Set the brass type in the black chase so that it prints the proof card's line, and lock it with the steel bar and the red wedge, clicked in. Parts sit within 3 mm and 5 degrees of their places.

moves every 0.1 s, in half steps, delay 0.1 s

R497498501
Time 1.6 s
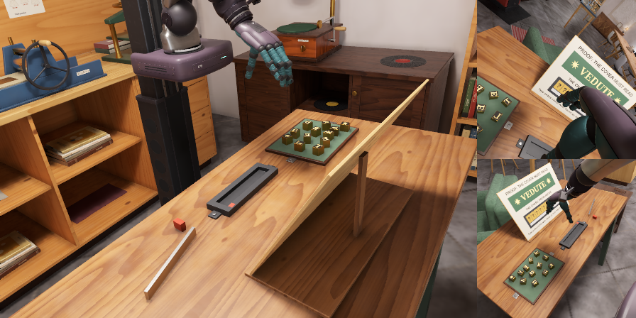C530 R508569478500600500579500439096t515488623i521606624m504606625r487607622l472604602e467462558

Rm500498500
Ri498500500m500481499r500489501l500498501
Ri496500500m500456485r500458494l502476507
Ri495500500m502446462r502437467l506446496
Rm502461457r503452448l507440467
Ri498500500m502485471l504464455
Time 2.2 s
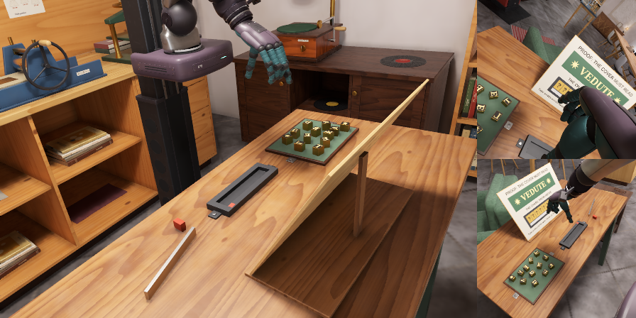C530 R508569478500600500579500439075t515488623i516605624m505551597r489548600l476560604e467462558

Rm501496488l501491467
Rm500499494l500501488
Rt500501500i500499500m500500496r500501495l501501494
R501508507500498500500t500512501i500489501
R506522514500494500500t500515501i500487501r500500497
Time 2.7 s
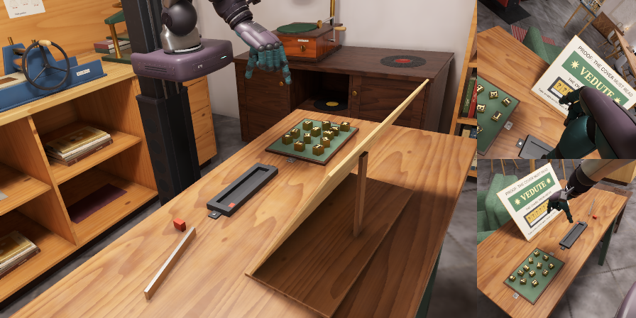C530 R508569478500600500579500439069t515489623i515604624m506543575r490540568l479539561e467462558

R513542527500490500500t500514501i500485501
R520560540500486500500t500513500i500486500
R526578550500482500500t500513500i500487500
R530592559500478500500t500513500i500488500
R532596560498476499500t500511500i500493500
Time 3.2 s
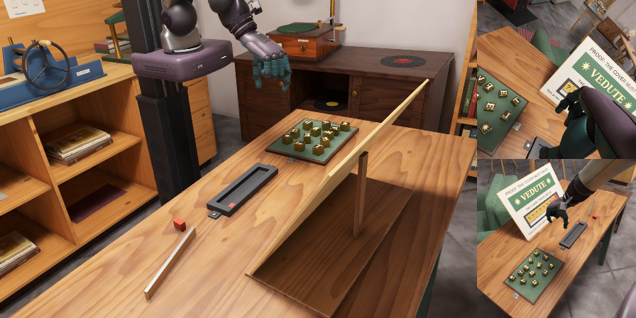C530 R512581485499600500585501447031t515515624i515578625m506544575r490540566l479539559e469464553

R530590559499476497500t500508500i500495500
R524576549499480497500t500502500i500496500
R518560539500484500500t500498500i500499500
R511540526500490500500t500506499i500492499m500500499r500500499l500501499
R505522516t500501500i500499500r499500500l500501500
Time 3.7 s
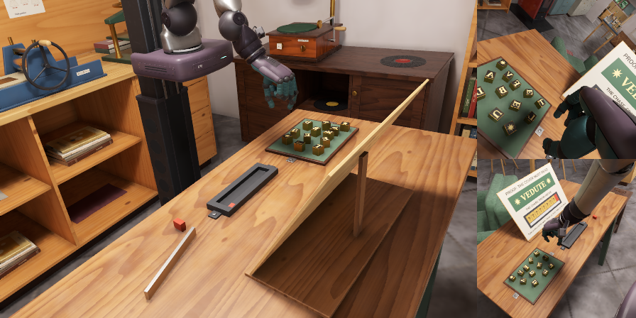C530 R517595494500600500591500458023t515520624i516572625m506544575r490540566l479539559e475469545

R503510508t500508499i500493499m500500499r500500499l500500499
Rt500499500i500502500m500500501r500500501l500500501
R499500502m500500501
Rl500500501
hold
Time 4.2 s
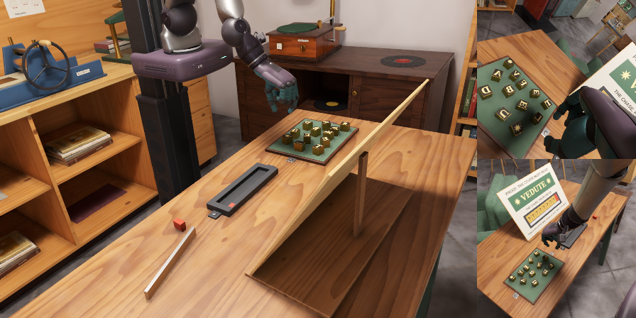C530 R518598495500600500591500460019t515523624i516571625m506544574r490540567l479539560e476470545

hold
hold
R497498501
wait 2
R497506505500486500500
R502514510500470500500
R504528513500446500500
R508540520500428500500
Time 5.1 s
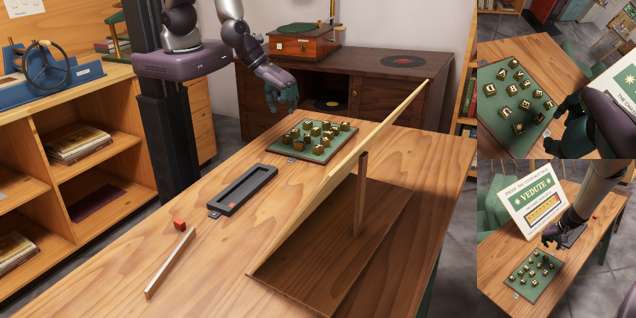C530 R518599496500600500596500471019t515523624i516571625m506544574r490540567l479539560e476471542

R510548523500412500500
R508554527500404500500
R508552527501402498500
R508550524501408498500
R505542521502424501500
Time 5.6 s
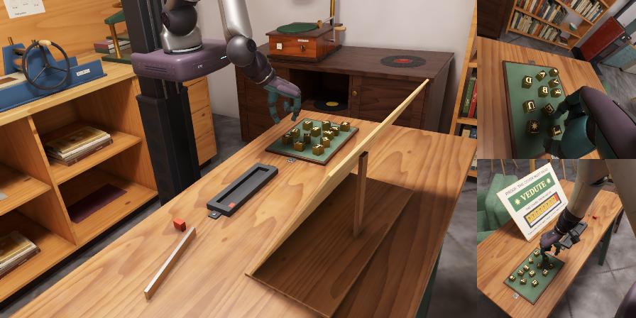C530 R521610501500600499592500538019t515523624i516571625m506544574r490540567l479539560e483482531

R505532516502442501500
R502520510500464500500
hold
R498502504
R499500502500498500500
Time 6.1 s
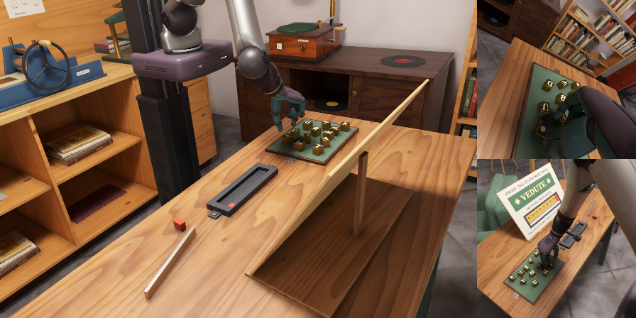C530 R521613503500600500583500556019t515523624i516571625m506544574r490540567l479539560e487487528

hold
hold
R496514503
R495530504
R495542504
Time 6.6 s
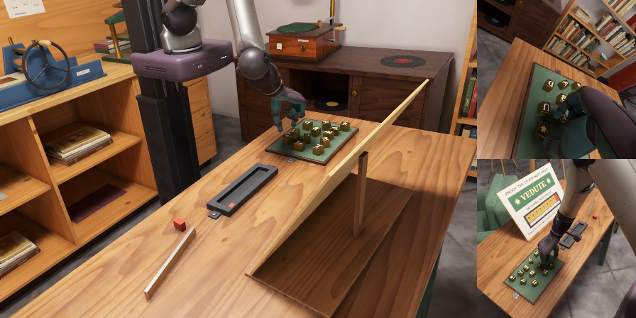C530 R521615503500600500582500557019t515523624i516571625m506544574r490540567l479539560e487488527

R499544502t500505500i499497500
R499534502
R499522502i500497500
R499510502t500504500i500496500
hold
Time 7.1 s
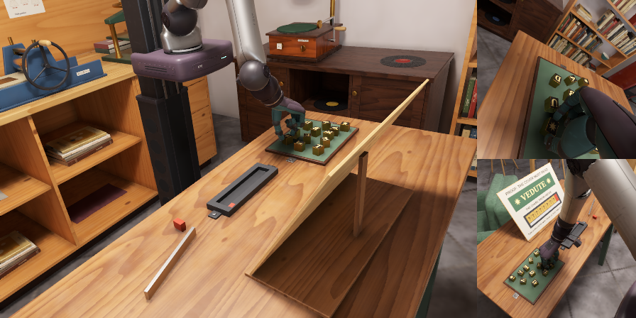C530 R521622503500600500582500557012t515528624i515568625m506543574r490540567l479539560e489493524

Rt500503500i500499500
Rt500503499i500497499r500500499
Rt500509497i501490497m500500497r500500497l500500498
Rt501515495i502484495l501500497
Rt501515496m500500497r500500497
Rt501515496m500500497r500500497l501501497
Rm500500497r500500497
Rm500500497r500500497l500500498
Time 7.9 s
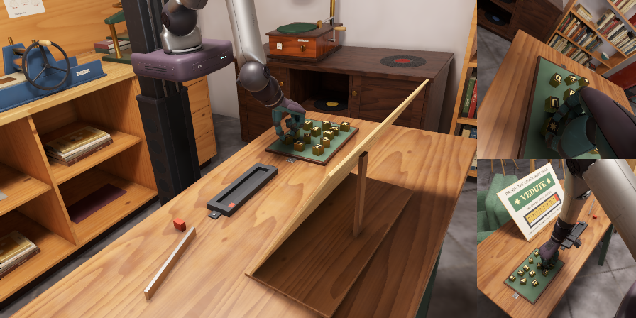C530 R521622503500600500583500556009t515530624i515565625m506544569r490540561l479540555e489493524

R499496502m500500497r500500497l500500498
R499478502
R496458495500506500500m500500497r500501498l500501498
R482444470500528500500
R464446440500554500500m500500497r500501498l500501498
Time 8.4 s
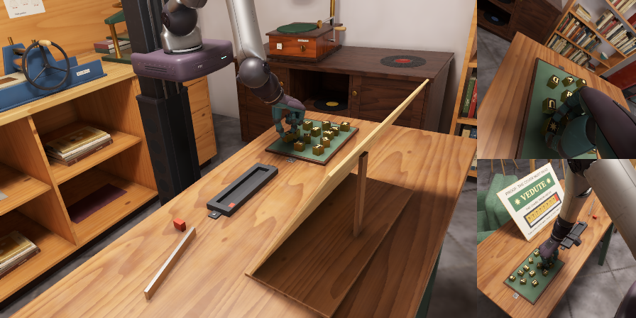C530 R521617503500600500584500554009t515530624i515565625m507544565r490541558l478541552e488489526

R448464410500580500500e450470492
R438482393500596500500
R434498384500606500500m500501499r499502499
R432502381500608500500
R432504383500606500500
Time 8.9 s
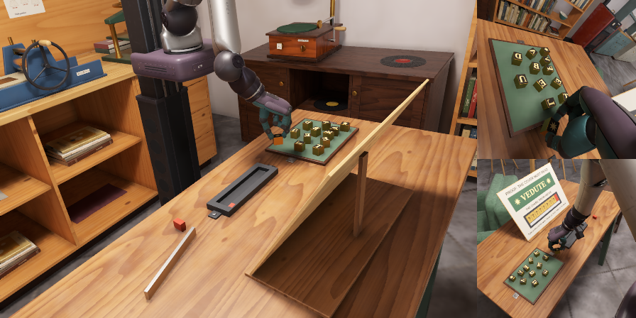C530 R510613482500600500600500495010t515530624i515565625m507545562r490542556l478541551e479485524

R435506391500598500500
R445504410498582499500
R459504431498564499500
R475500457498540499500
R486500479499522502500
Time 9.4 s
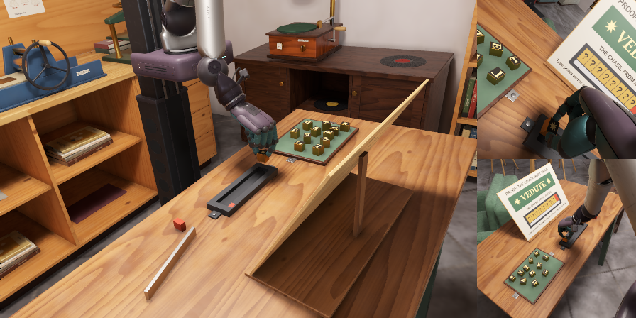C530 R500614465501600501583500444010t515530624i515565625m507545562r490543556l478541551e476487521

hold
R498498499
hold
hold
R499514502498500499500
R499530502
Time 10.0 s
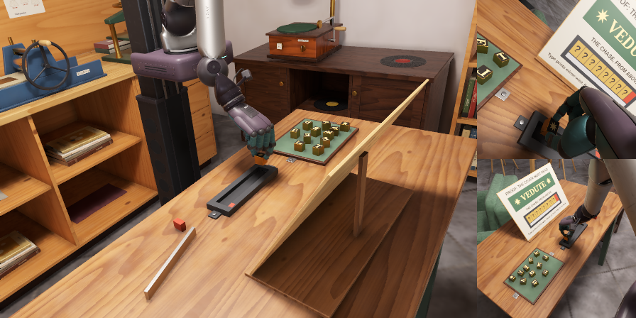C530 R500615464500600500581501441010t515530624i515565625m507545562r490543556l478541551e477487521

R499544502
R499544502
R502532501
R505518503
R510508503
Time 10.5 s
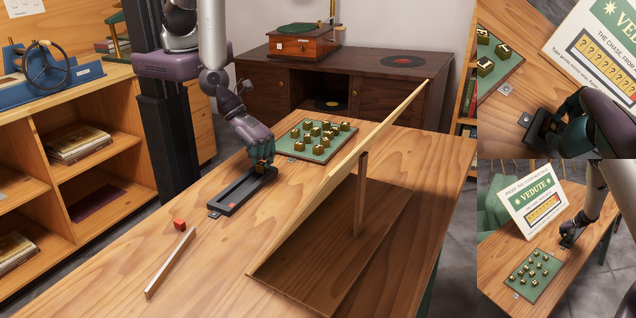C530 R500622464500600500581500441010t515530624i515565625m507545562r490543556l478541551e478492517

R509502505
R505500503
R502500501t501512497i502489497
Rt500504499i500496499
Rt500499500i500501500
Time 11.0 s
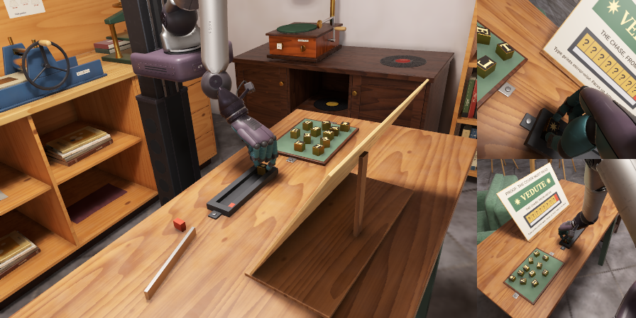C530 R501623464500600500581500441011t515529624i515565625m507545562r490543556l478541551e479493517

Rt500497500i500504500
R499500502t500497500i500505500
Ri500503500
Ri500499500
Rt500497500i500499500m500499503r500499502l500499501
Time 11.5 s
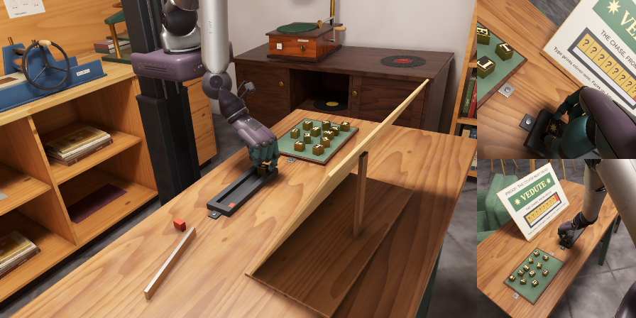C530 R501623464500600500581500441016t515526624i515569625m507545562r490543556l478541551e479493517

Ri500501500m500499506r500499504l500499503
Ri500502501m500500507r500497505l501497504
Rm500500506r500499506l501499505
Ri500501500m500500505
Rm500499503r500501503l500501503
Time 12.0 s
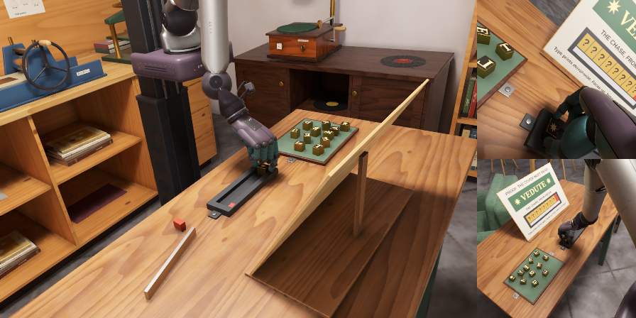C530 R501623464500600500581500441019t514523624i515571625m507544571r490540563l479539557e479493517

Rm500500502r500500502l500500502
Rm500500502r500500502
R499496502l501500501
R499478502
R503460504500494500500
R518446514500472500500
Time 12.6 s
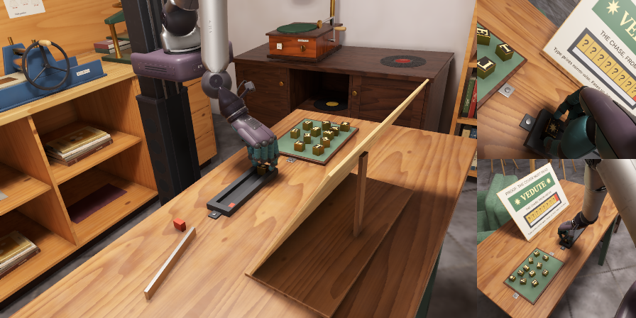C530 R501621464500600500581500441019t514523624i515571625m507543574r490541566l479539559e478491518

R534446525500446500500
R551460536500422500500
R561478543500408500500
R565492548500400500500
R567498549502396501500
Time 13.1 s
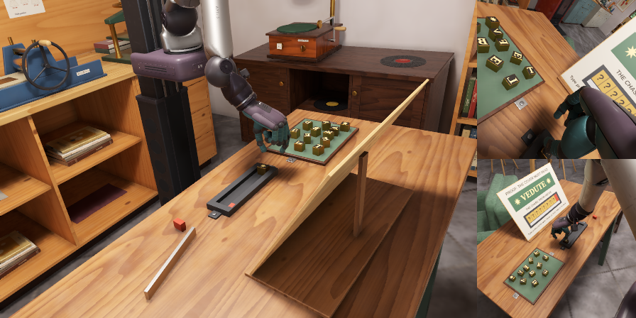C530 R512614471500600499600500493019t514523624i515571625m507543574r490541566l479539559e479489520

R567500549502394501500
R567498549502394501500
R567500549500394500500
R568498547500394500500
R568500547500394500500
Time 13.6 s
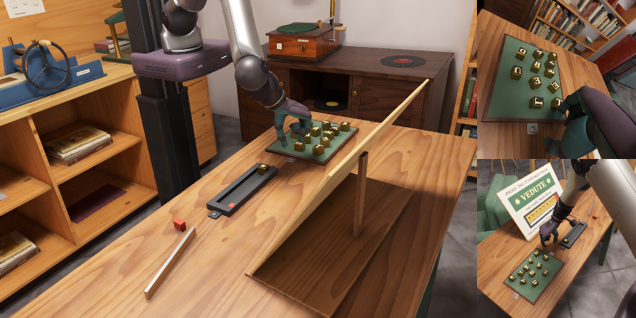C530 R525614480500600499584500555019t514523624i515571625m507543574r490541566l479539559e488497519

R570500548502396501500
R570500548502396501500e559562508
R570500548502396501500e559564513
R566498546500398500500e557562516
R561498543500404500500e562562528
